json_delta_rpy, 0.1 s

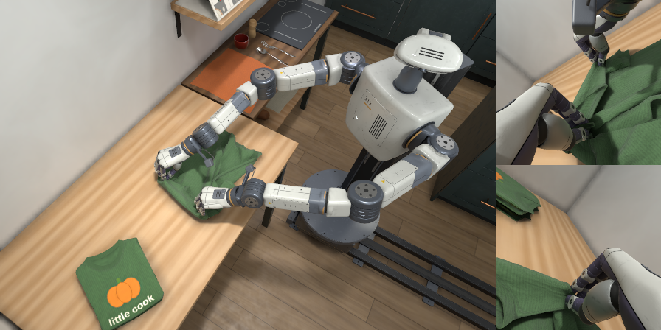R 860 -218 846, 40 -2 -91, 91 -5 41, 0, tips 18 34 123, 21 48 125, 5 43 124, -12 47 121, -28 49 109. L 772 -46 850, 24 -19 -95, -76 57 -30, 2, tips 15 -38 126, 21 -53 127, 4 -55 125, -14 -52 124, -27 -49 110. Base. Camera 975 471 1917, -32 -46 -83, -87 48 7

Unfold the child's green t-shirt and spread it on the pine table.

{"right": {"position": {"x": 4.1, "y": 2.9, "z": -4.0}}, "left": {"position": {"x": 4.1, "y": 2.9, "z": -3.8}, "rotation": {"roll": 0.0, "pitch": 0.2, "yaw": 0.1}, "grip": 0.00}}
